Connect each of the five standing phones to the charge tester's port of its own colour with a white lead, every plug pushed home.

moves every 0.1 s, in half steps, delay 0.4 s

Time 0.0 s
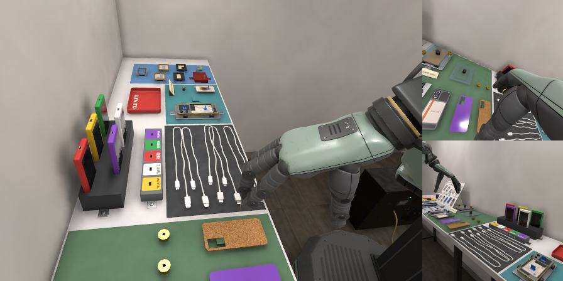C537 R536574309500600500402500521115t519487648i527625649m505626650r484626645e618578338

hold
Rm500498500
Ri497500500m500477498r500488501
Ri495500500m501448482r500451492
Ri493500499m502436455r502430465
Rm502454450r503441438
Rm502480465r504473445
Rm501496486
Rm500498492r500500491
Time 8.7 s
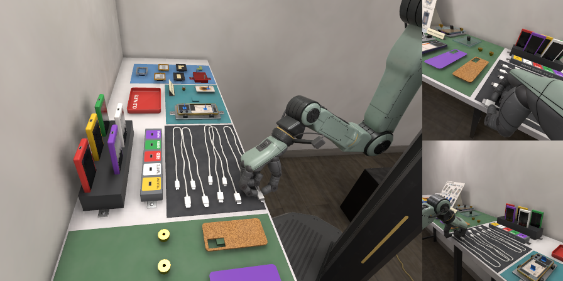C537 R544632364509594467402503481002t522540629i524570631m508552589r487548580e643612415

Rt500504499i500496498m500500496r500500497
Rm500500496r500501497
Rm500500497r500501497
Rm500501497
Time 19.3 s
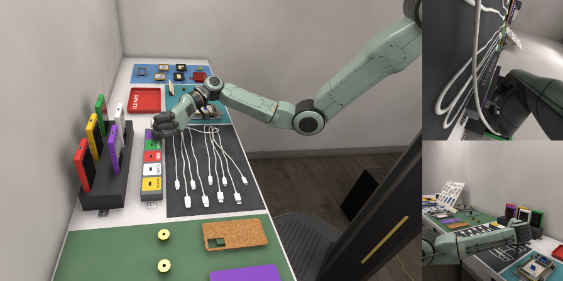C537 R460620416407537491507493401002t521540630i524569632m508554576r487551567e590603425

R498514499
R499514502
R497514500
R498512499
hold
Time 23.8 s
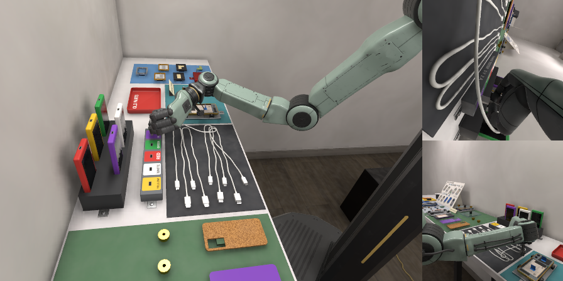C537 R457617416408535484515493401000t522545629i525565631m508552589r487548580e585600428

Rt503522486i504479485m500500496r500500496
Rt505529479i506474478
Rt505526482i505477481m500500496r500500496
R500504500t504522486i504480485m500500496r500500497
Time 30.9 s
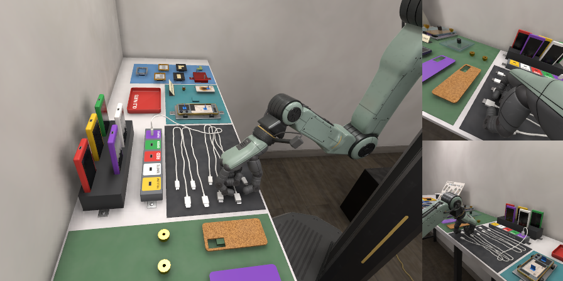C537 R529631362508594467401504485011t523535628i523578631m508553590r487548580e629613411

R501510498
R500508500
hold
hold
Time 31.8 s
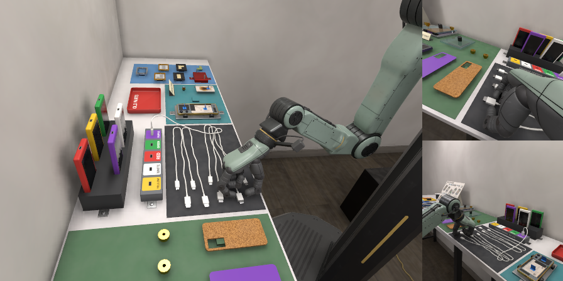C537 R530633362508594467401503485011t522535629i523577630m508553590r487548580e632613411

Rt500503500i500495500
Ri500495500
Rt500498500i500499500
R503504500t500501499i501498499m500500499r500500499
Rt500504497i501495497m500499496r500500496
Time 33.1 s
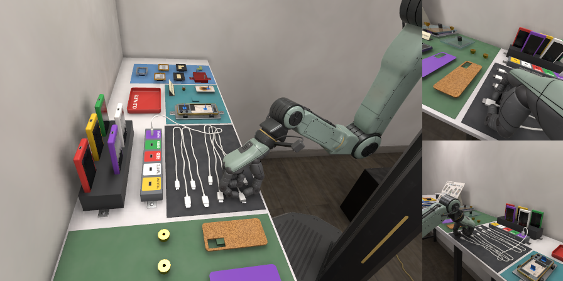C537 R530633362508594467401503485002t523540628i524570630m508552583r487548574e632613411

R500488500t500503499i501495498m500501497r500501497
R500482500t500502500i501496499r500501498
R500480500m500501500r500501500
R500480500
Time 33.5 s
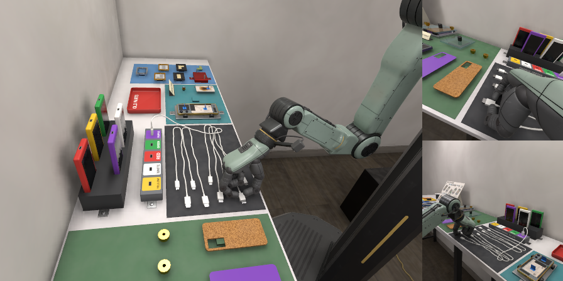C537 R531632362508594467401503485002t523540628i524570630m508552578r487550570e631613411

R500486500i500497498m500500502r500500501
R500492500
hold
hold
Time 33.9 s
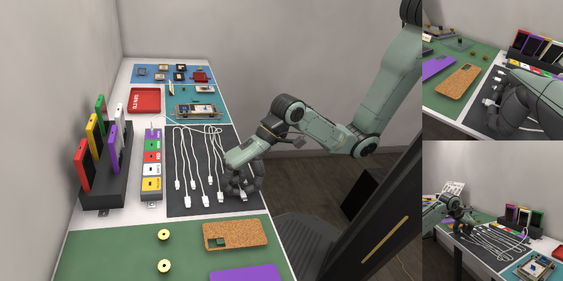C537 R531629362508594467401503486003t523539629i525569631m508553577r487551569e630613411

R496484502503496505500
R489466507510488513500t501505498i501495498
R478456518520478526500i501494497m500500499r500501499
R466456526525470539500t500507497m500501498
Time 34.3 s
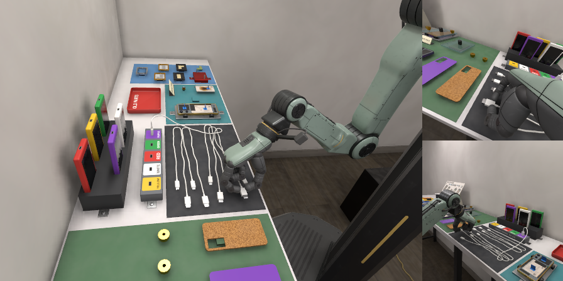C537 R531627362508594467401503486003t523539629i524570631m508553578r487551569e629613411

R456460534530464545500i501493497
R450466539532462547500t501508497i502492496r500500499
R447472539530464545500t501510496i502490495m500500499
R446478541530466545500t501512495i502488493
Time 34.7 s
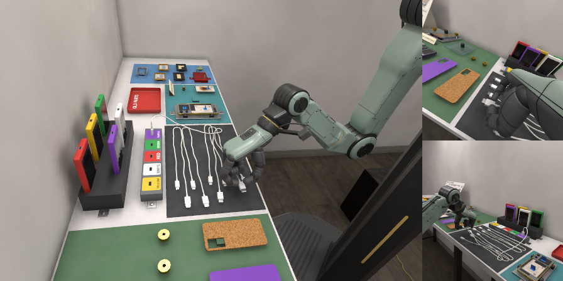C537 R526620365497597477404491473003t523539628i524569631m508553578r487551569e627613410

R449482541530466543500t501513495i502487493
R449486541528468541500t502513494i503487492
R448488538527470540500
R450492536525470539500
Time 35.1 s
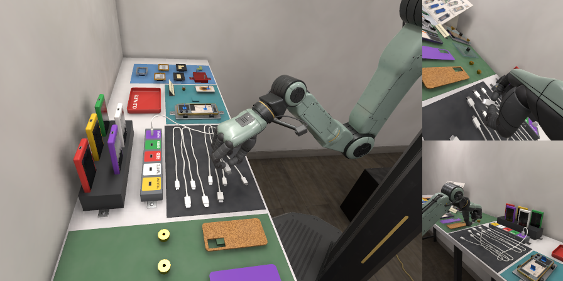C537 R514613374467594495423470444003t523540628i525569631m508554576r487551568e625613410

R450494536525472536500
R450496536523472535500
R448498535523472535500t501511495i501488493
R447500536523474535500t501513494i502486492
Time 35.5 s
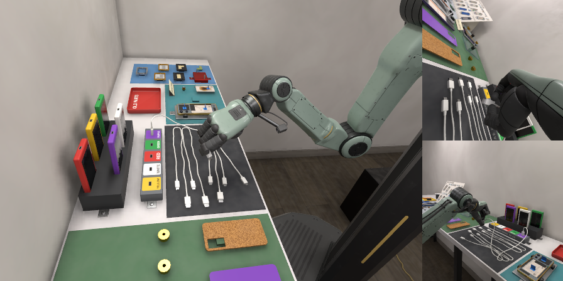C537 R501609383440580502450465421002t523540629i526569631m508554576r487551568e622612411

R442504535523474535500t501512495i502488493
R438508537525472533500t501511495i501488493
R435512538525474533500t501507497i498493496m500500499r500501499
R425520537520478529500t501506497i499494496
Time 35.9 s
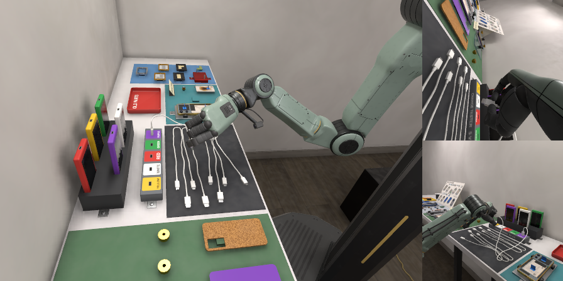C537 R489608391421561499478471407003t523540629i525569631m508554576r487551568e615611413

R421530533515484523500t501506497
R433532522508490512500t501507497i501493496
R454530509t500509496i501491496m500500501
R477520502503500500500t500511495i501490495
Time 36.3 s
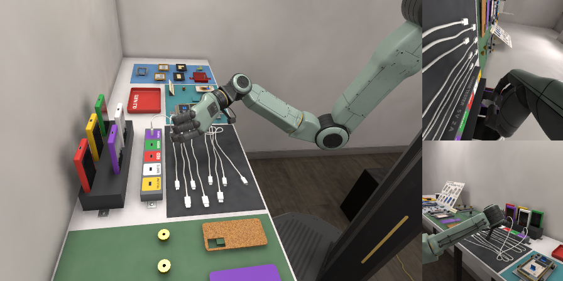C537 R474609399409540491503485401003t523539629i525569631m508554575r487552567e602608418

R496512499t501512494i502489494
Rt501512495i502489494
R501504498t501507497i502493497
R500504500
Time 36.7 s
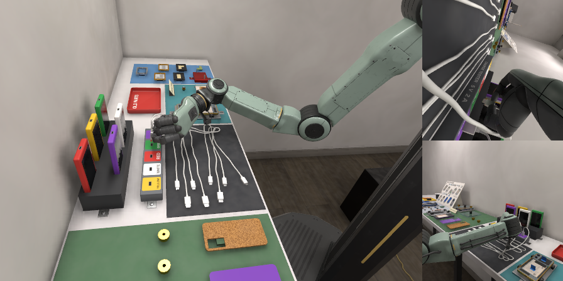C537 R461615403407533487511490401003t523539629i524569631m508554575r487552567e592604421

hold
Ri501493496
hold
hold
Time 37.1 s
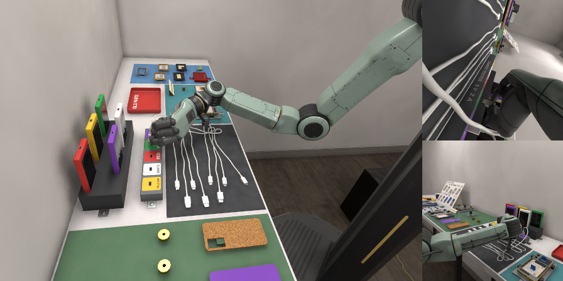C537 R461616403407533487511491401003t522539629i525569631m508554576r487552567e592604421

R503500500504496495500
R503500500509492489500
R502498501509490486500t501508497i501492496
R502498501507490488500
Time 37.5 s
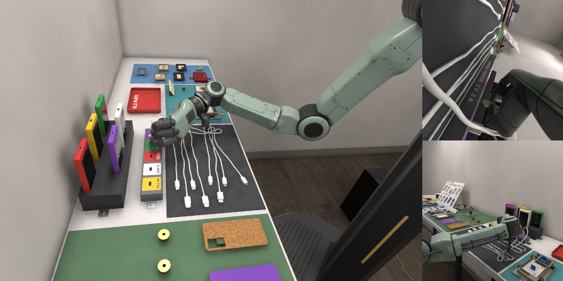C537 R461617403407533487510491401003t522539629i525569631m508554576r487552567e592604421

R502500501506494492500
R500500500
hold
R500502500
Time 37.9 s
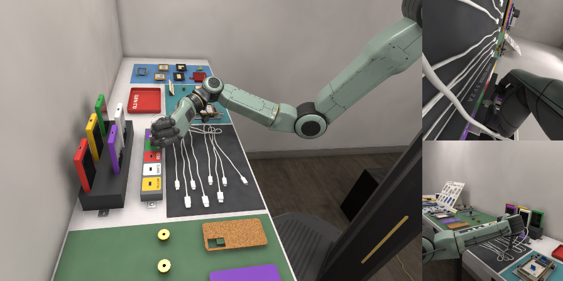C537 R462617403410541484516496401003t522539629i525569631m508554576r487552567e588602422

R500502500
hold
hold
hold
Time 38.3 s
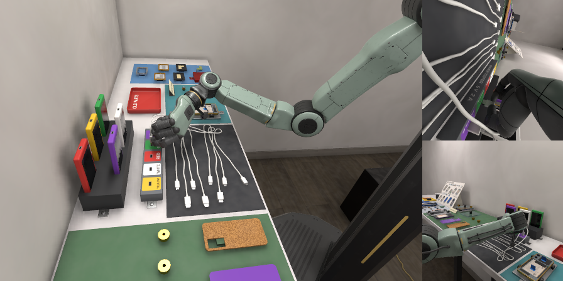C537 R462617403412543483517497402003t522539629i525569632m508554576r487552567e587602422

hold
R500502500
R500504500
R500504500
R501504498
R500504500
R500502503
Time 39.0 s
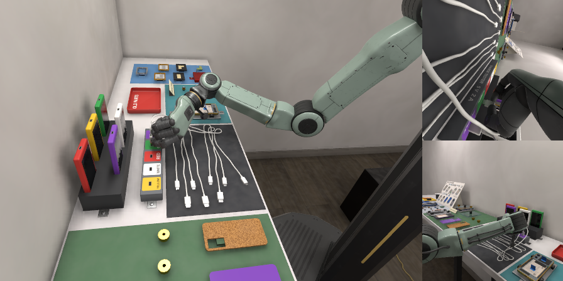C537 R462618403411543483517497402003t522539629i525569632m508554576r487552567e587602422

R500502500
hold
R500504500
Rt501509496i501491495
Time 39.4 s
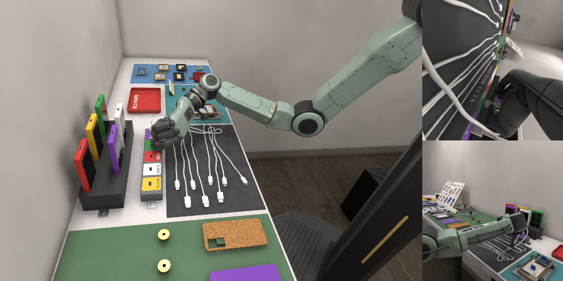C537 R462619403411543483517497402003t523539629i525569632m508554576r487552567e587602422

Rt501511495i501490494
R500504500t501512495i501489494
Rt502513494i502487493
Rt502515493i503486492
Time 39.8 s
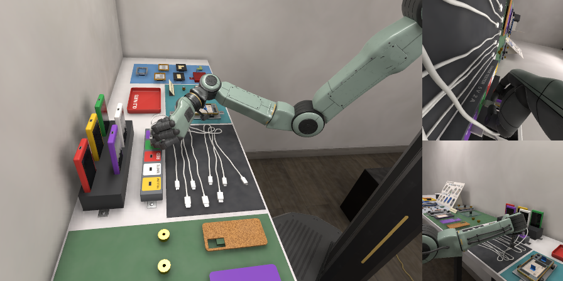C537 R462619403411543483517497402003t522539629i525569632m508554576r487552567e587602422

hold
hold
R499504502t504522488i504479487r500499501
R499506502t504526484i504475482
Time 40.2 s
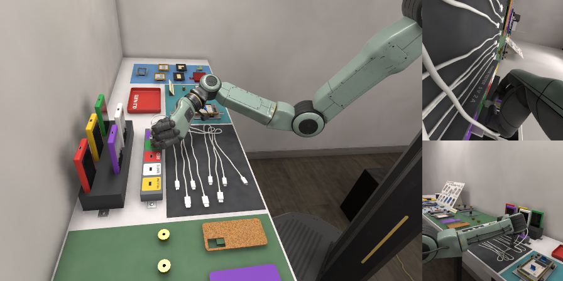C537 R462619403411543483517497402003t521540629i524569632m508554576r487552567e588602422

R499508502t505527484i505474482
hold
R499508502t505527483
R497510500
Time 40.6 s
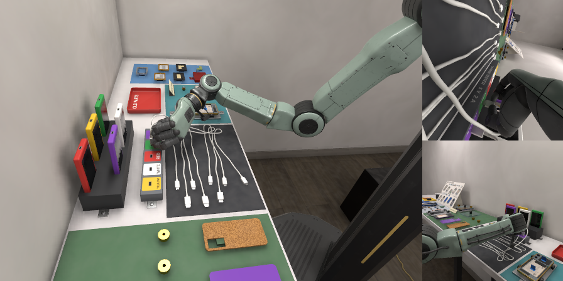C537 R462619402411543483517497402002t521540629i524569632m508554576r487551567e588602422

R499510502
R497510503
R497510503
R499510502
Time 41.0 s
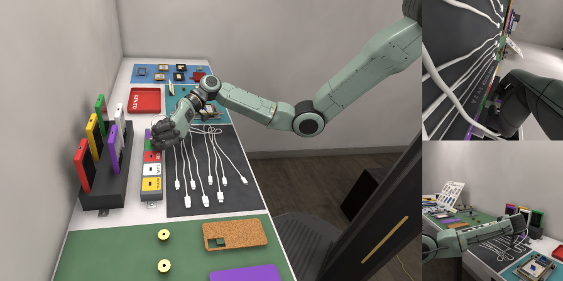C537 R462619402411543483517497402002t520540629i525569632m508554576r487551568e588602422

hold
hold
hold
R497506503
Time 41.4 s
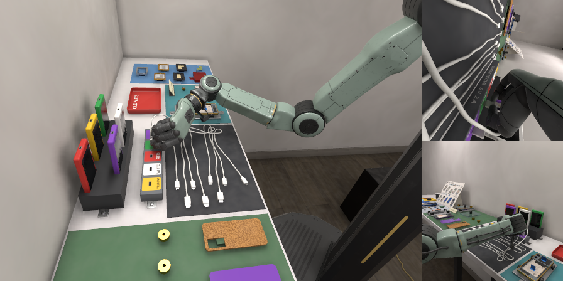C537 R462620402411543483517497402002t520541629i524569632m508554576r487551568e588602422

R497502503498500499500
R498502506491500498500
R496502507484500497500
R496504507487500500500
R499506504
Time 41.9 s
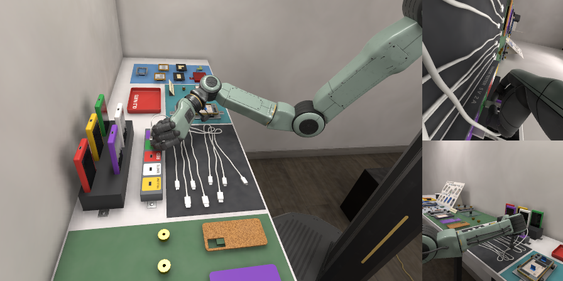C537 R462620402412543482518496402002t520541629i524569632m508554576r487551568e588602422

R499510502
hold
R499512502
hold
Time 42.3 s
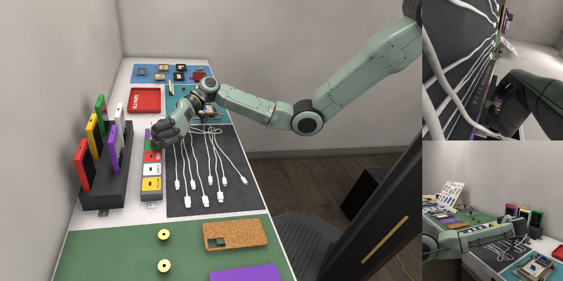C537 R462619403412542479518488402002t520541629i524569632m508554576r487551568e587602423

R497514503
Rt507527484i506472480
hold
R499510502
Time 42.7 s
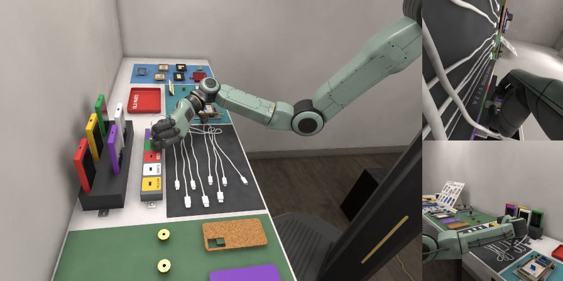C537 R462620403412542479518489402001t519541629i524569633m508554576r487551568e587602423

hold
hold
R497510503
hold
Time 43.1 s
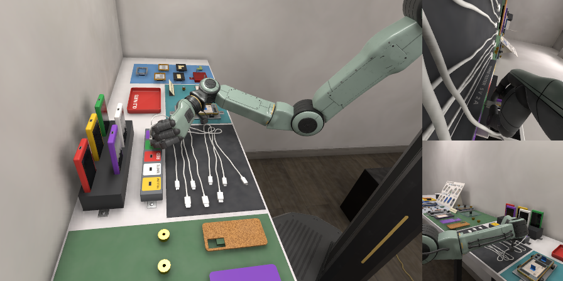C537 R462620403412542479518488402001t519541629i524570633m508554576r487551568e587602423

hold
R497506503t507525486i506474482m500500501
R497504503t505515492i503485489m500499506r500498505
Rt504502498i500499496m500498509r500500508
R499502502t504498500i500504498m499500508r500498510
R501496498502502501500t504497500i500504498m499500507r500498508
R503488497501502506500i500504499m500500505
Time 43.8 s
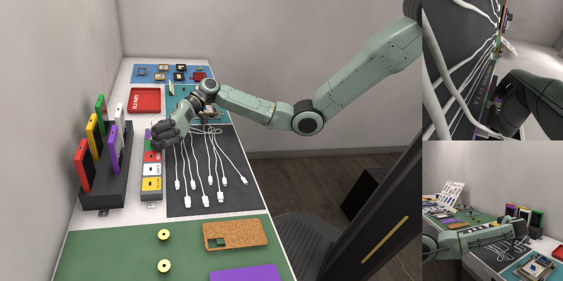C537 R462620403412542479518488402001t519541629i524570633m508554576r487551568e587602423

R498482496502502510500t500498500i500501500
R494478498503502513500m500500502
R488484498504502511500t499500500
R484490497502502507500
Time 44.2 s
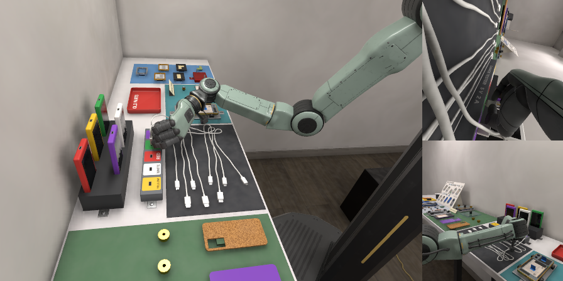C537 R462620403411542480517489402004t523540629i524574630m508553587r487548579e588602423

hold
hold
hold
hold
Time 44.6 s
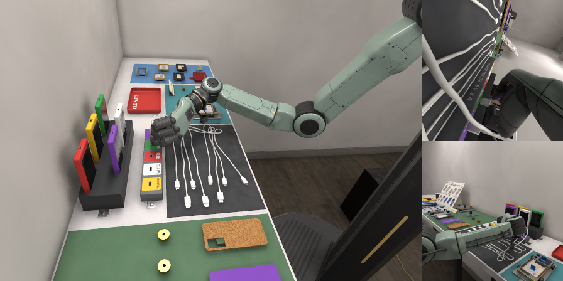C537 R460615402408535483516493402006t522538629i524574631m508552590r487548580e588603422

Rt500501500i500498500
Rt500504500i500495500
Rt500504500
Rt500504500i501495500
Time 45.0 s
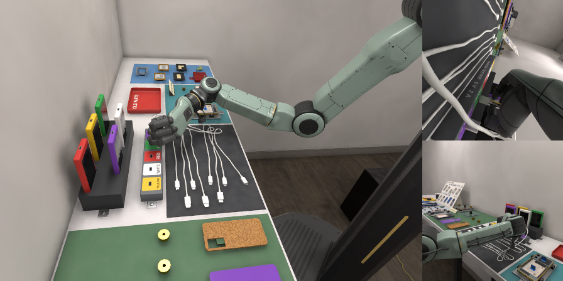C537 R459615402408535483516493402005t522539629i524574631m508552590r487548580e588602422

Rt500503500i501495500
Rt500503500i501495500
Rt500503500i500495500
Rt500504500i500495499
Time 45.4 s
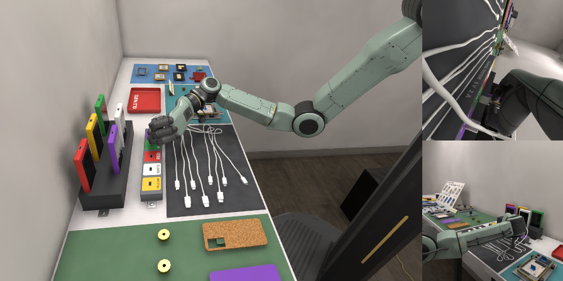C537 R459615402408535483516493402000t522542629i524569631m508552590r487548580e588602422

Rt500504500i501495499
Rt500505499i501495498
Rt500501499i500498499
Rt501512493i502488493m500500498r500501498
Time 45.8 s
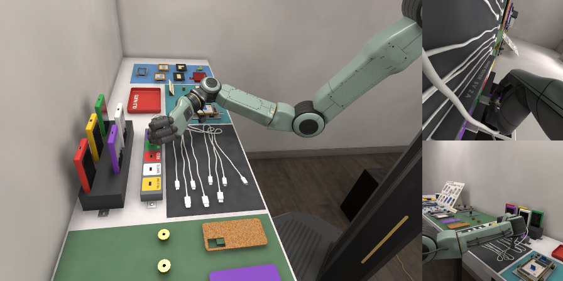C537 R459615402408535483516493402000t522546629i525564631m508552590r487548580e588602422

Rt503522486i505479485m500500496r500500496
Rt505529480i507474479
Ri506475479m500500496r500500496
R500504500i506476480m500500496r500500497
R500510500m500500496r500500497
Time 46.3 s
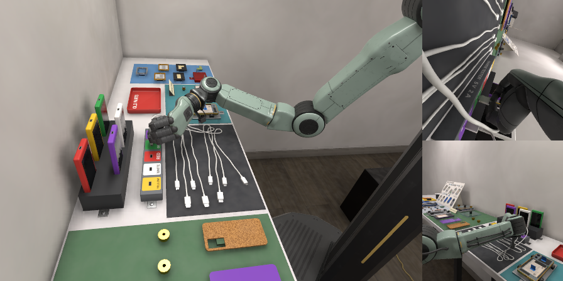C537 R459615402408535483516493402000t523548628i526561630m508552588r487549578e588602422

R500512500m500500496r500500497
R500514500500500500500m500500496r500501497
R500516503r500501497
R499516504t506527481m500500497r500501497
